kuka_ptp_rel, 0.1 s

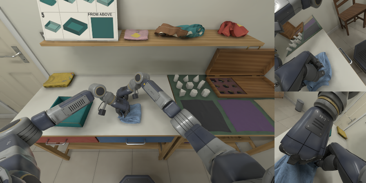R joints -6 59 -41 45 -114 72 123, 568 96 871, 0 4 -100, 7 100 4, 0, tips 16 41 125, 24 53 126, 4 48 125, -13 47 122, -28 49 109. L joints 43 64 -88 85 89 -65 -48, 472 85 868, -1 3 -100, -9 100 4, 0, tips 15 -36 125, 21 -52 126, 5 -50 127, -12 -47 121, -28 -49 109. Torso joints 583. Base. Head 0 46. Camera 115 1 1446, 69 0 -72, 0 -100 0

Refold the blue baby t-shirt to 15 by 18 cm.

R: PTP_REL {A1 -0.52, A2 -0.13, A3 -0.02, A4 -1.04, A5 0.14, A6 -0.81, A7 -0.61}
L: PTP_REL {A1 0.26, A2 -0.69, A3 -0.33, A4 -0.52, A5 -0.29, A6 0.29, A7 -0.84}
